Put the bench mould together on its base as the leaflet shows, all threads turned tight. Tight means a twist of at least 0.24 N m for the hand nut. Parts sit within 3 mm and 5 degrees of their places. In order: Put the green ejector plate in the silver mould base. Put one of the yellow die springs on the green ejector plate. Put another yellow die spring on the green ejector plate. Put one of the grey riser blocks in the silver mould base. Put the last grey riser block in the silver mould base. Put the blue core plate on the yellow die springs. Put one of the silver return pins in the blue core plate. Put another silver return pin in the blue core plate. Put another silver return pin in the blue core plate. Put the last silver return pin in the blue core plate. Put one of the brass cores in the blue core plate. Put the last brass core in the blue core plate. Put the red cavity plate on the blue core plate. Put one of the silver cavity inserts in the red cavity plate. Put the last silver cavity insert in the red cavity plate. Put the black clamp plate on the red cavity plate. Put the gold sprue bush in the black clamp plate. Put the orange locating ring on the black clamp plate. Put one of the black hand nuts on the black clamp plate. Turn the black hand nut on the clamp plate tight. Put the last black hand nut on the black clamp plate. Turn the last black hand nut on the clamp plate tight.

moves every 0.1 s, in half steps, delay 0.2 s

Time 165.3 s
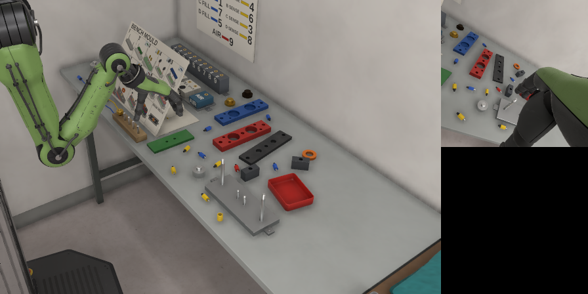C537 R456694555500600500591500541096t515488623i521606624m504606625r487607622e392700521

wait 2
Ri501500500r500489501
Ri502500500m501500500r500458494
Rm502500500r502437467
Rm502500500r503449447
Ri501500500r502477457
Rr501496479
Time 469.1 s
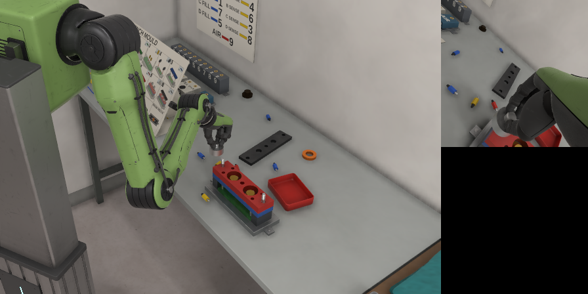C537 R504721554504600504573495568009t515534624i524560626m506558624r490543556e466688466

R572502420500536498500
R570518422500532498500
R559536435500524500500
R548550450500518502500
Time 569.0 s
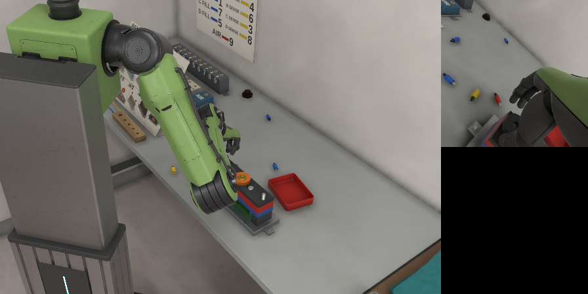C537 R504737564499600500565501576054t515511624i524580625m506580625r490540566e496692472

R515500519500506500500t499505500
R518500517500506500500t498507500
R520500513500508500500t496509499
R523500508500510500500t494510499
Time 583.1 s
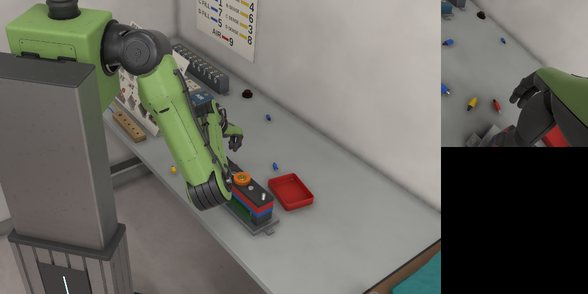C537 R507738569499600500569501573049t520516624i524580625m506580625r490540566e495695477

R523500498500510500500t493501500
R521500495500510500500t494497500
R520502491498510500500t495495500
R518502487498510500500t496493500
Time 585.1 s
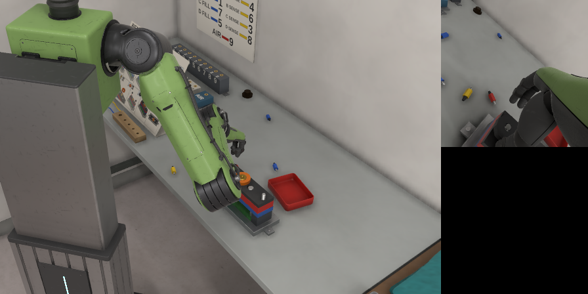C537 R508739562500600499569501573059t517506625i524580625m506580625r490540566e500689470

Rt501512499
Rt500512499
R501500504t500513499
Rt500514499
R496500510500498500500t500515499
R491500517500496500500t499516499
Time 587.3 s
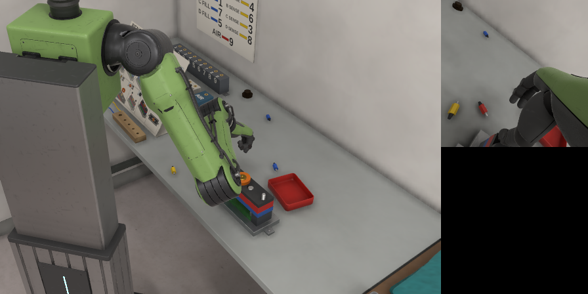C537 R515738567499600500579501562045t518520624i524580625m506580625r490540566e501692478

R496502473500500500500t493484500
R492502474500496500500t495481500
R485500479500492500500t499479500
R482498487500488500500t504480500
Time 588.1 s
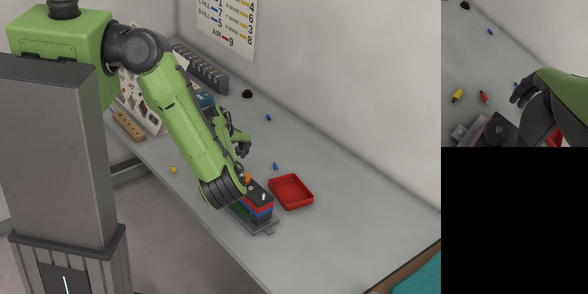C537 R511739562499600500573501569064t513501624i524580625m506580625r490540566e502687470

R487498506500494500500t502512500
Rt503511500
R499500506t504511500
Rt504512500
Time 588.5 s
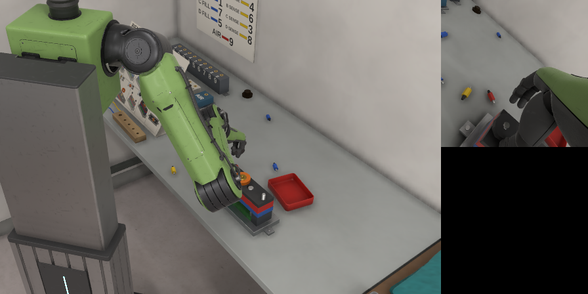C537 R508739562500600499569501572057t512508624i524580625m506580625r490540566e500689470

Rt504505500i500496500m500496500
R497500504500494498500t503508500i499497500m500498500
R495500503501486496500t504522498i499491499m500491498r500501498
R494500501499478492500t505538492i498485497m500485496r500500497
R492500499498472489500t506547486i498480495m499481494r500500497
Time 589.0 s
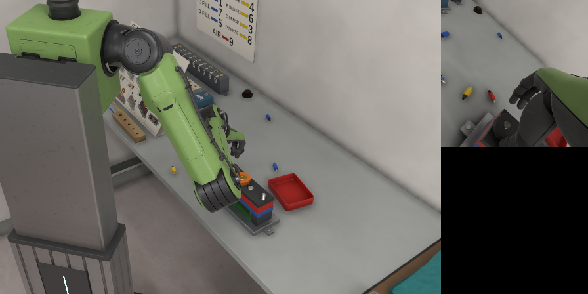C537 R508739562501600499565500576051t513510624i523576625m506576625r490540565e500688469

R492502501500468490500t505540488i499488497m499489496r500500497
R493500505500468490500t502497501i502513503m500512504r500500503
R493500505500470490500i502514503m501517506
R491502505500474490500t503493502i502514502m501516505
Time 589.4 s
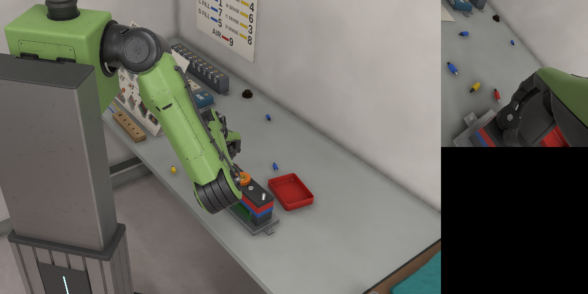C537 R506739559508600498549497587025t513523623i522566623m505561620r490540562e501685466

R490502498499480492500t504495501i500504500m501505501
R493502495501486494500i500498500m500500499
R499504496500492498500m500498500
Ri500498500m500499500
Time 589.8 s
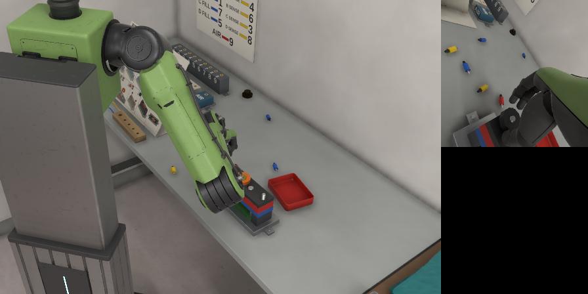C537 R504738560515599500532495595045t514518625i524578625m507577625r490540566e501684464

Rt503496500
Rt501502501i500495500m500496500
Rt501504500i500494500m500495500
Rt500504500m500495500
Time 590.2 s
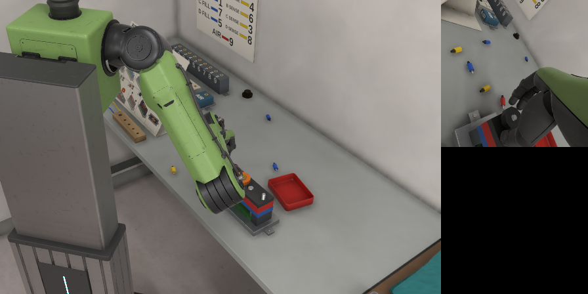C537 R504738560516599501530495595042t515519624i524575626m507576625r490540566e501683463

Rt500505500i500494500m500495500
Ri500499500m500499500
Rt500505500
Rt501506500
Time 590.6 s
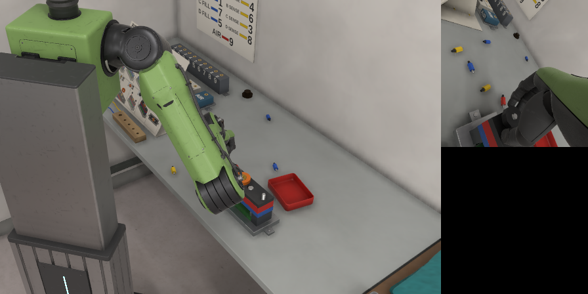C537 R503738559515599500531495595034t514522625i524571626m506572626r490540566e501683463

Rt501507500
Rt501507500
Rt501508499
Rt501508499
Rt502510498i499494499m500495499
Rt504527491i498486496m499487495r500501498
Rt506541481i497478493m499479491r500500497
R505504505500502500500t507545477i497476492m499478490
R507504505501512504500r500500497
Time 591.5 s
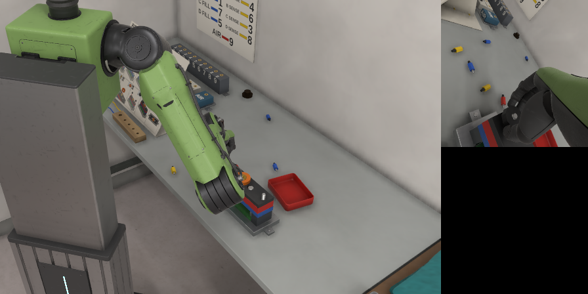C537 R503738559515599500531495595027t514528624i524569625m506570625r490541564e501683463

R507502505502522511500r500500497
R507502505504526513500
R509502506504528513500r500500497
R509502506504528513500
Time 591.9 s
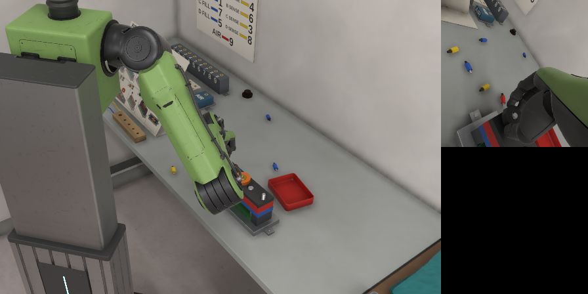C537 R503738559510599500541496591025t512528624i525568625m506569624r490540561e501684464

R508502503504528513500
R508502503504528513500t509545477m500481493r500501498
R508502503504528513500
R508500503504528513500
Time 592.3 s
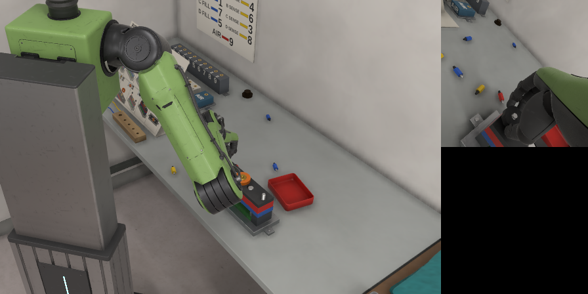C537 R504738559499600502560499580025t512527624i526567625m506568624r490541558e500685465

R506500503504526511500t510545477r500501499
R506502503503516507500
hold
Rt512546476r500501499
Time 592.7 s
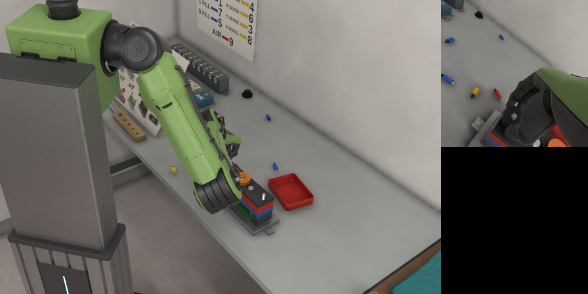C537 R504738559493600505572502569025t511527624i526566625m507568624r490542557e500686466

R504502503500502500500
R504502503500504502500
R503500505501510504500
R503500505501516506500
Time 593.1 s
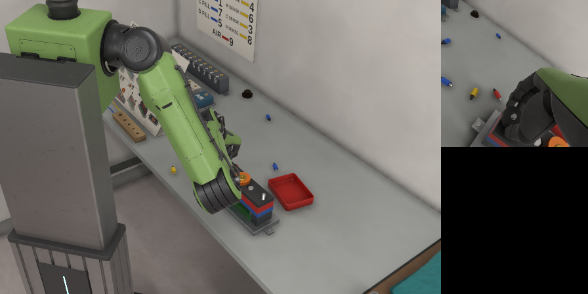C537 R504738559492600505573502568025t512527625i526566625m507568624r490543556e500686466

R503502505503518509500t512546476i495479492m498482494
R504502503503518507500
R504500503501512504500
hold
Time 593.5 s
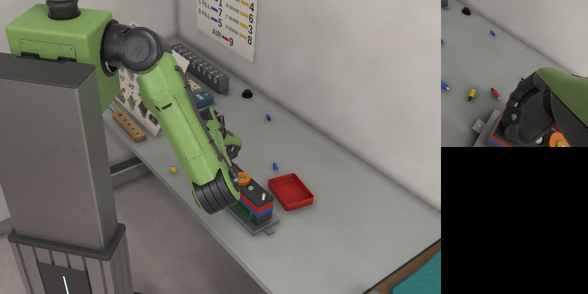C537 R504738560489599508579504561025t511526625i525566625m506567624r490543556e499687467

Rt512547476m501485494
hold
Rt509537485i496484494m501488496
Rt503514497i499494499m499496499
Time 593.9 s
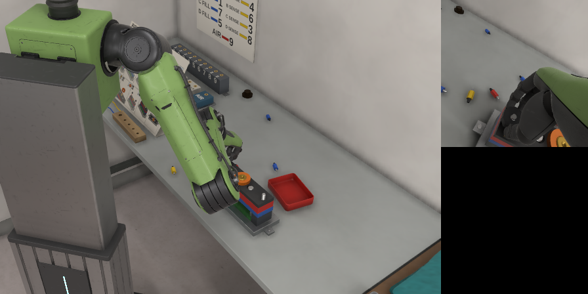C537 R504738559488599508581505558026t513526625i525566625m506567624r490543556e499687467

Rt500499500i500501500m499500500
Rt500499500i500502500m499502500
R500502502t500498499i500504500m500504500
Rt501498499i500505500m500505500
Rt502491499i500509500m500510501r500498504
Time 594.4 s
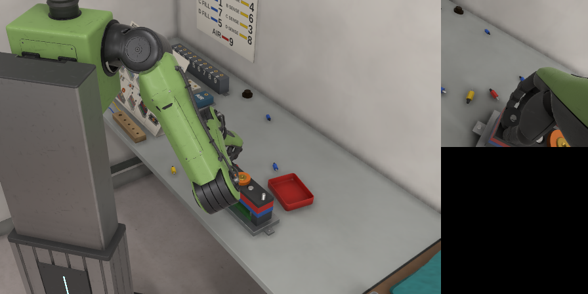C537 R504738560488599508581505558032t512521625i525568625m505569624r490543556e499687467

Rt503492499i499506500m501512501r500499505
Rt502497500m502512501r500499505
Rt501502500m502510501r500499506
Rm501501501r500499505
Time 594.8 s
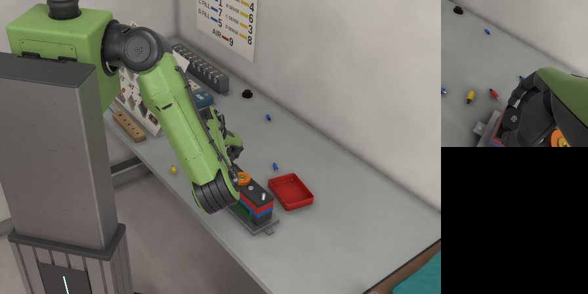C537 R504738560488599508581505558049t514514624i524576625m506580625r490542560e499688467

R498500500498492498500m500494500r500499504
R498500500497484493500m500492500
R498500500497480491500
R498500500497476491500m500498500
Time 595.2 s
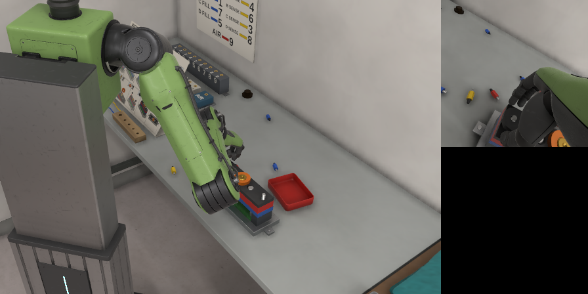C537 R504739560490599506578504562045t515517624i524576625m507578625r490540566e499687467

R498500500496472489500
R498500500496470487500
R498500500496470487500
R498502500496470487500
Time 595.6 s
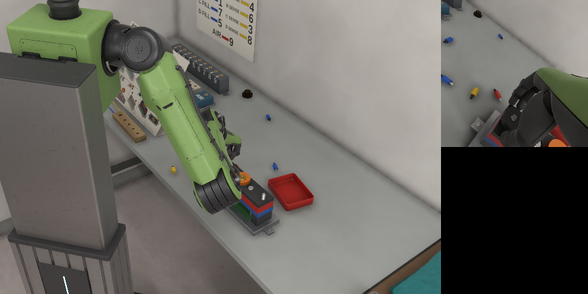C537 R504739560497600503564500577044t515517624i524576625m507576625r490540566e500686466

R498502500496472487500
R498500500496472487500t500501500
R500500500496474487500
R502502500498478489500
